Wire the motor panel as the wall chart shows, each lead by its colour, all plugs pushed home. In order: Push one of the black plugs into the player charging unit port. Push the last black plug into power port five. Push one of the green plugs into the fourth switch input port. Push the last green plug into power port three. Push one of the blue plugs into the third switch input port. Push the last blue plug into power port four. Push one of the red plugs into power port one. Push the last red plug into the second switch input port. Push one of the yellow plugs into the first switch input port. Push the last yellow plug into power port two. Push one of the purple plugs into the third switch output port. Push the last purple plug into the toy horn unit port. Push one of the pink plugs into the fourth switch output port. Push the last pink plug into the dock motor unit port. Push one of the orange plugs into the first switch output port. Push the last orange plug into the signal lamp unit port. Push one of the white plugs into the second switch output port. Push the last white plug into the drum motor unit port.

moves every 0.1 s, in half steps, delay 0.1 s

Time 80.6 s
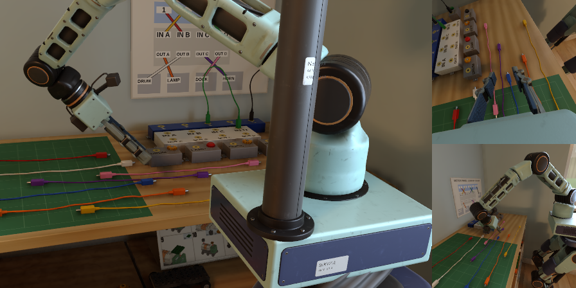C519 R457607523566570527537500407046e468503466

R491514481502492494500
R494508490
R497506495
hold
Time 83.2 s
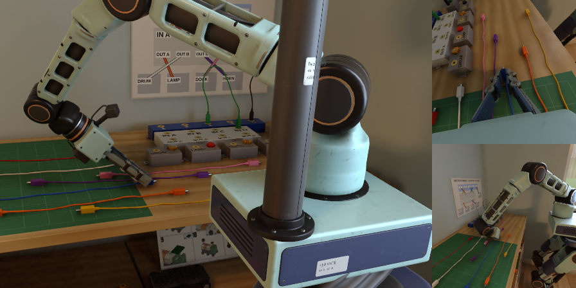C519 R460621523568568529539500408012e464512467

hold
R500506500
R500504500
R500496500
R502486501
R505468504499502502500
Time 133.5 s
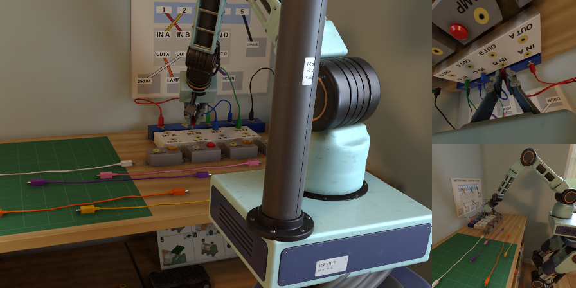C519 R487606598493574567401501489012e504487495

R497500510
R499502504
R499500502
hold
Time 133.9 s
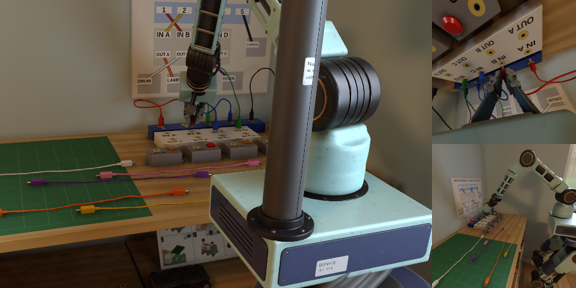C519 R487606600493574567401500489012e504488496

hold
hold
R500504500
R500508500
R500510500
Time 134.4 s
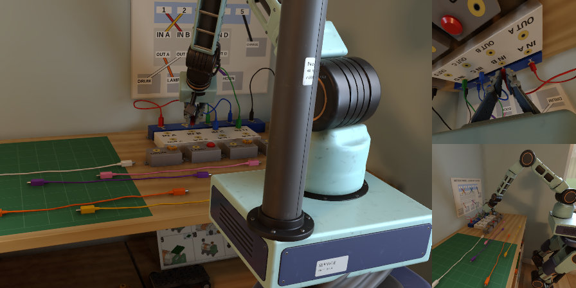C519 R487607600493574567401500489012e504489496

R500512500
R500512500
R500512500
R500510500
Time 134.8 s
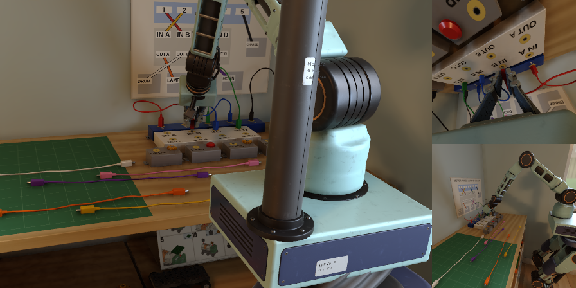C519 R487609600493574567401500489012e504490498

R499514502
R499516502
R499520502
R499526502
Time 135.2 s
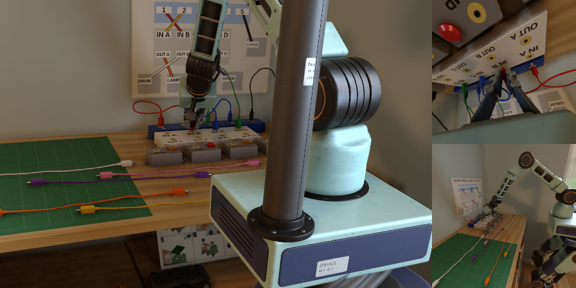C519 R487610600493573568401500489012e505491499

R499528502
R499530502
R499524502
R499526502
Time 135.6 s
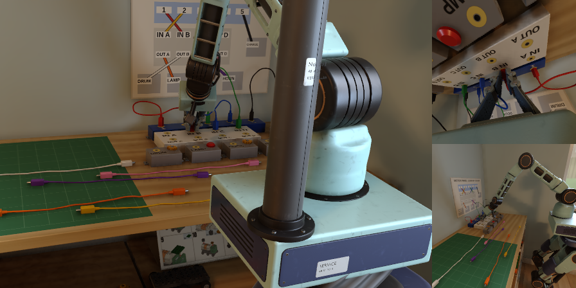C519 R487612599493572569401500489012e505492500

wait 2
R499516502
R500506500
R500502500
R500498500
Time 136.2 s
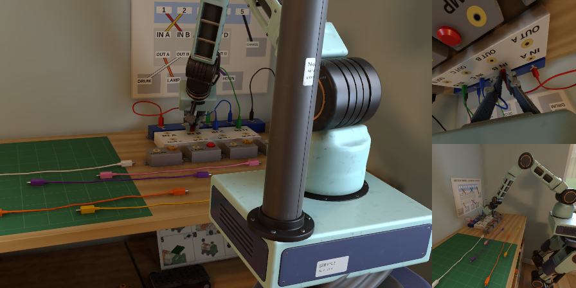C519 R487611600493573568401500489012e505491499

hold
hold
hold
R501498498500500500512
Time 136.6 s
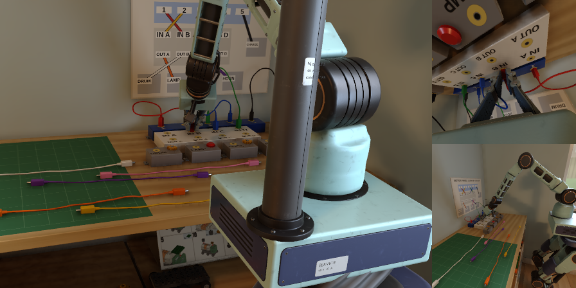C519 R487611600493574567401500489012e505491499

hold
hold
hold
hold
R500498500
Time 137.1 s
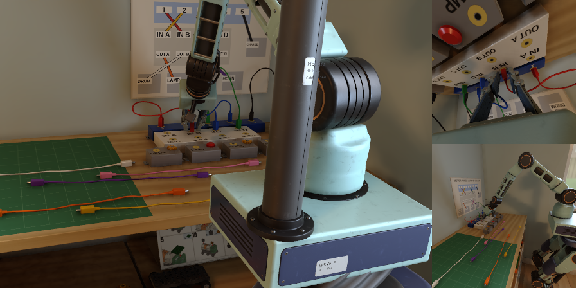C519 R487611599493574567401500489024e505491499

hold
R499494496
R501486490
R502474484498500499500
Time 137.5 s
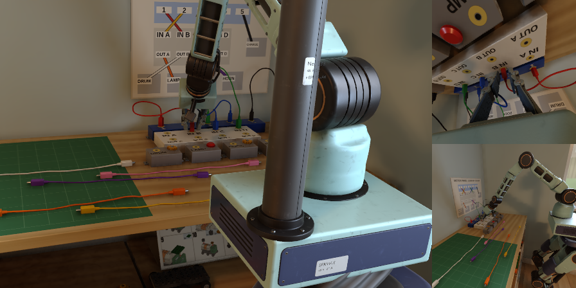C519 R487609598493574567401500489024e505489497

R502466480
R503458476494500498500
R504454472488502499500
R500450469480504498500
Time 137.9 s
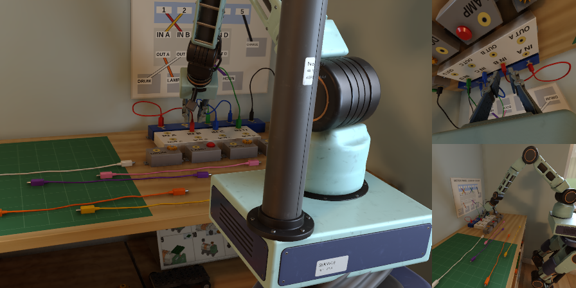C519 R488601593493577564401500489024e502483489

R496454463474504497500
R487460457469504498500
R485472450466506497522
R481484443462508496500
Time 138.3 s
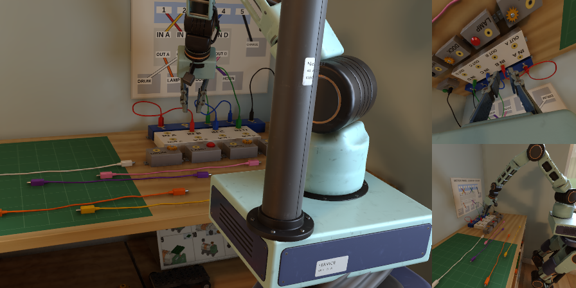C519 R486592584496589545400500493025e493482478

R476494437462508496500
R473498432462508496500
R470500427461510497500
R470502427463512500500e484518506
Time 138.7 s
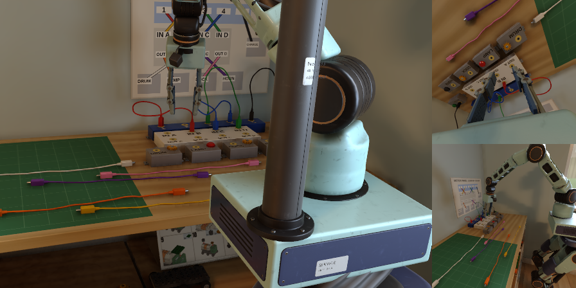C519 R480591569501598518400501499046e489484477

R470504429463512500500
R469504427462514502500
R468502429464516502500
R468504429464516502500
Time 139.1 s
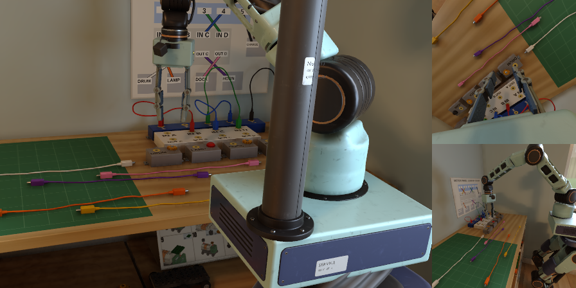C519 R473591553500600491401501510046e487487479

R470506429465518505500
R470506429467520507500
R469506427467522507500
R470506429469524508500
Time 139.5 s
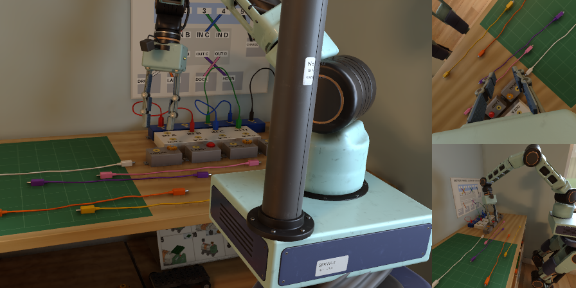C519 R466592537492594468403501525046e487489481

R469506431473524509500
R469506433475526509500e501496496
R467506431475528509500e500494492
R469508433478530511500
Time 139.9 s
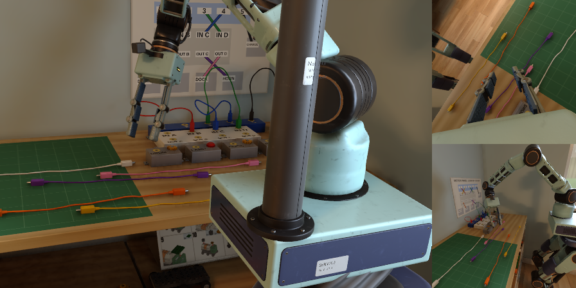C519 R459594522478586453410501544046e488488481

R470510436480532511500
R473518441484532512500
R476522445487532511500
R477526450489534509500
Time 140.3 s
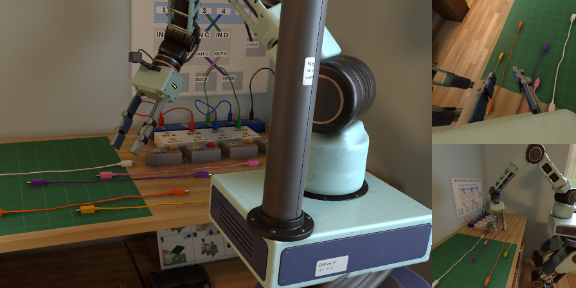C519 R453598508459577451423501564046e490484478

R476530454489534509500
R477532454491532510500e496496491
R479534457494532507500
R481532457496528505500
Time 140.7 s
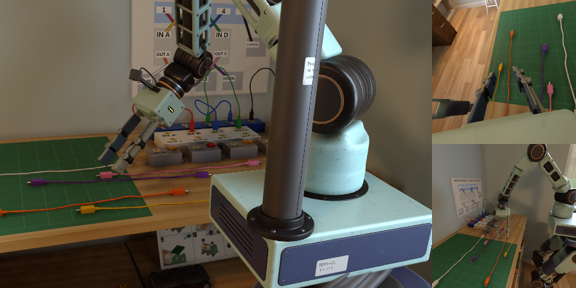C519 R448605498442570459442501582046e490483476

R485526465499520504500
R491518475499512502500
R492512483500508500500
R496508491
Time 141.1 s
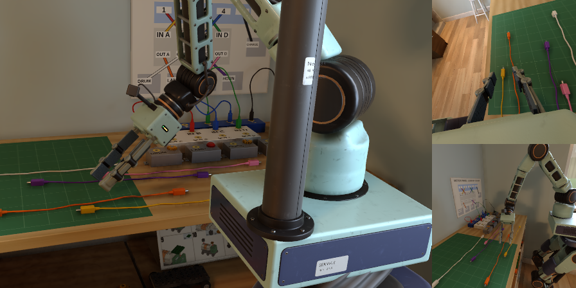C519 R445609492437569465452500588046e489483475

R497504495
hold
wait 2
R500502500500500500483
R497508497500502500500
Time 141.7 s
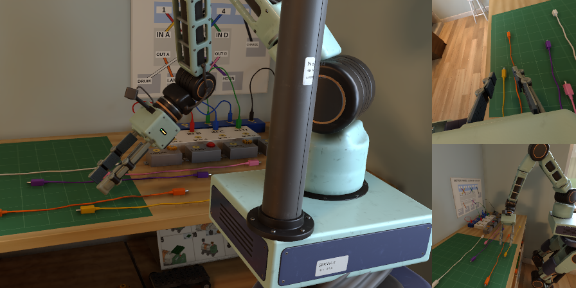C519 R445610491437569465452500588046e488483475

R491520489500508500500
R484532483500510500500
R484538483500510500500
R485540486500510500500
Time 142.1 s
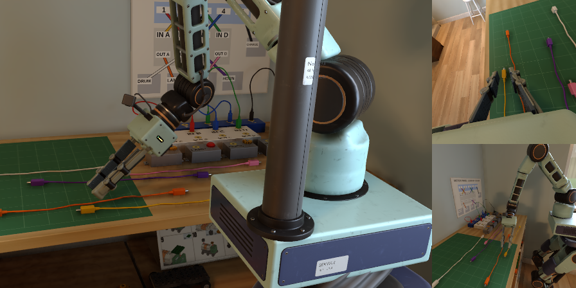C519 R442615489435569468457501590029e485487475

R490534491
R495526496
R498514499
R500506500
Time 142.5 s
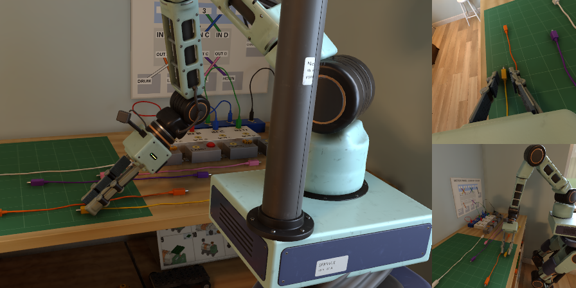C519 R441621487434569471460501592029e483491477

R498506499500500500490
R498506499500500500490
R498508499501500498490
R499506502501500498479
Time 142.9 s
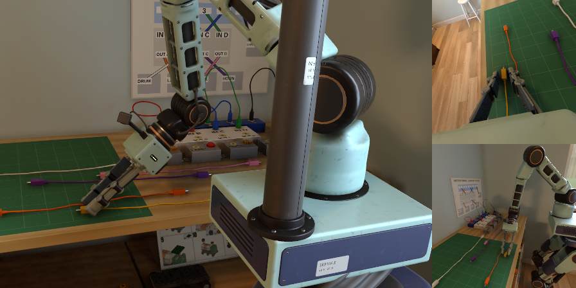C519 R441621487433568470460500592020e482491477

hold
hold
hold
hold
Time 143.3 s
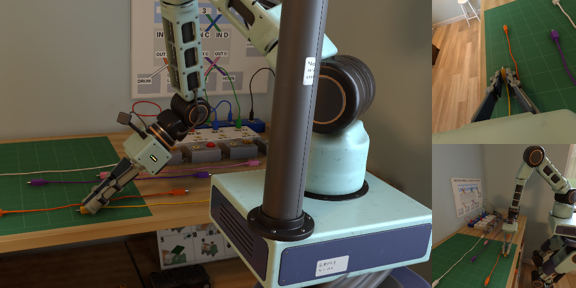C519 R440621487433568470460500592012e482491477

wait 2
R500504500
R500502500
R500494500
R500482500e504484485
R497460503501498498500e514466473
R496444507504496495500
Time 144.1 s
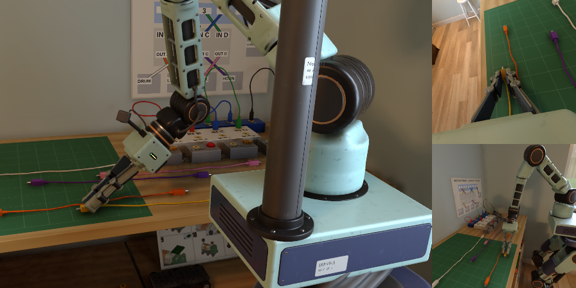C519 R440619487434569471460501592012e484487474

R494428513505494489500
R491416518507492483500
R485410523510488478500
R484406529514484473500e532454436
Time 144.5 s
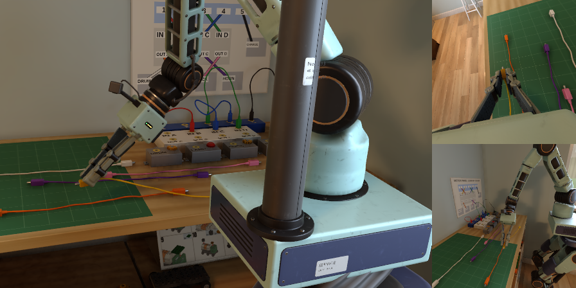C519 R439602491443577471455500589012e494473462

R483406533514484471500e521470441
R482406536516484471500e511482453
R480410542519482470500e497496466
R477420545519482470500e479508480
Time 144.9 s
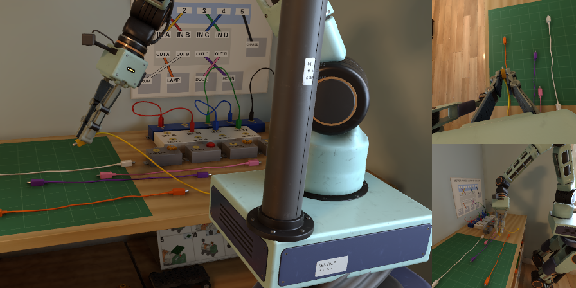C519 R435580499464590476445500583012e497469452

R474440557520484472500e460524493
R475460566520484474500e448538506
R483482576522482473500
R495504584523484475500
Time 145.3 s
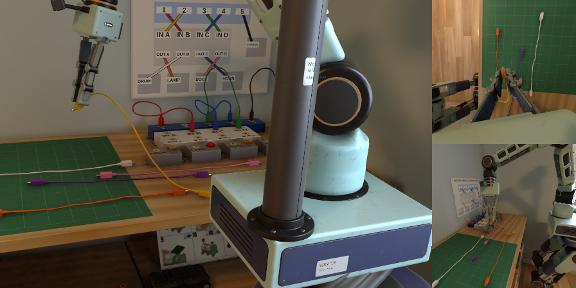C519 R429568512486598487435501576012e487476453

R512518591525484476500
R530526593525482476500
R541532592525482478500
R547534592527484478500
